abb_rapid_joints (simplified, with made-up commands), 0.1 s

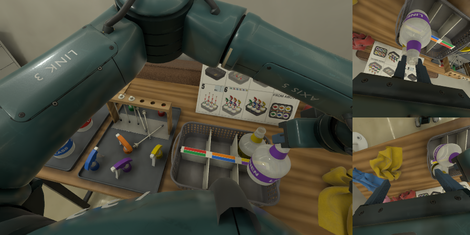R joints -18 123 23 120 -61 76 -142, 363 -315 1119, 0 0 -100, 0 100 0, 110. L joints 107 -20 -98 86 -99 92 -61, 377 -162 1064, 48 12 -87, -24 97 0, 24. Torso joints 450. Base. Head 15 48. Camera 105 20 1377, 65 17 -74, 26 -97 0
T_ROB_R: MoveAbsJ [-17.8,123.5,23.0,119.9,-61.1,76.3,-141.7], v10, fine, tool0;
T_ROB_R: g_MoveTo 110.0;
T_ROB_L: MoveAbsJ [106.5,-20.0,-98.4,85.8,-99.4,91.8,-60.7], v10, fine, tool0;
T_ROB_L: g_MoveTo 23.6;
Set_torso [450.4];
Set_base [0.0,0.0,0.0];
Set_head [14.9,48.0];

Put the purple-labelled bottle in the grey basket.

T_ROB_L: MoveAbsJ [105.9,-19.6,-99.2,88.3,-99.9,91.5,-58.4], v100, fine, tool0;
T_ROB_L: g_MoveTo 19.4;
Set_base [0.1,-0.1,0.0];
